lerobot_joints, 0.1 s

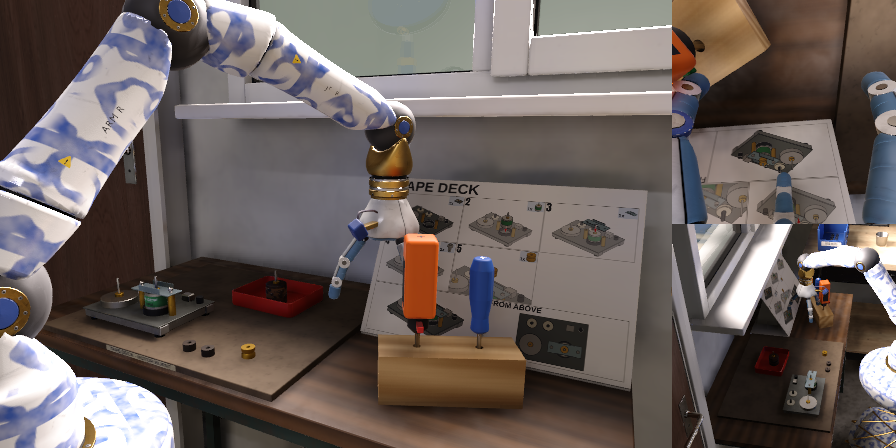R joints -9 31 -17 87 10 63 -88, 565 -23 114, 0 0 -100, 21 98 0, 142, tips 0 -80 147, 71 41 147, -71 41 146. Torso joints 373. Base. Camera 45 -561 377, 60 77 -20, 79 -62 -1
{"j1.pos": -9.1, "j2.pos": 31.5, "j3.pos": -16.7, "j4.pos": 87.2, "j5.pos": 9.8, "j6.pos": 62.9, "j7.pos": -87.9, "grip.pos": 100, "thumb_x.pos": 0.0, "thumb_y.pos": -79.6, "thumb_z.pos": 147.2, "index_x.pos": 70.9, "index_y.pos": 41.0, "index_z.pos": 146.7, "middle_x.pos": -71.3, "middle_y.pos": 41.2, "middle_z.pos": 146.4, "t1.pos": 372.7, "forward.pos": 0.0, "left.pos": 0.0, "turn_left.pos": 0.0}

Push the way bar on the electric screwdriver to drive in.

{"j1.pos": -9.1, "j2.pos": 31.7, "j3.pos": -16.8, "j4.pos": 87.0, "j5.pos": 9.8, "j6.pos": 63.1, "j7.pos": -87.7, "grip.pos": 100, "thumb_x.pos": 0.0, "thumb_y.pos": -79.5, "thumb_z.pos": 146.5, "index_x.pos": 68.9, "index_y.pos": 40.0, "index_z.pos": 146.7, "middle_x.pos": -68.3, "middle_y.pos": 39.2, "middle_z.pos": 146.4, "t1.pos": 372.7, "forward.pos": 0.0, "left.pos": 0.0, "turn_left.pos": 0.0}
